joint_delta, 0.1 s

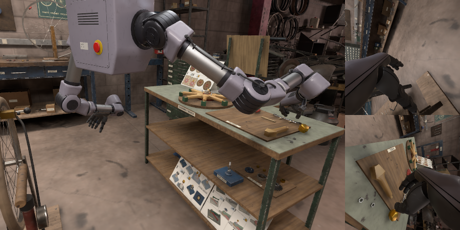R joints 22 53 76 87 -69 -101, 568 -560 923, 57 -16 -80, 27 96 0, 35, tips 15 22 124, 23 71 126, 5 72 125, -11 40 66, -27 38 60. L joints -20 12 95 -24 -95 69, 188 445 667, -52 1 -85, -22 -97 12, 96, tips 15 12 123, 26 -105 124, 5 -106 125, -16 -106 122, -40 -102 103. Torso joints 433. Base. Camera -521 -715 1232, 74 58 -33, 63 -78 4

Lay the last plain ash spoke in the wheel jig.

R471447557423544559499t500499500i500501500m500501500r500500500l500500500 Lm500500500 B500500500
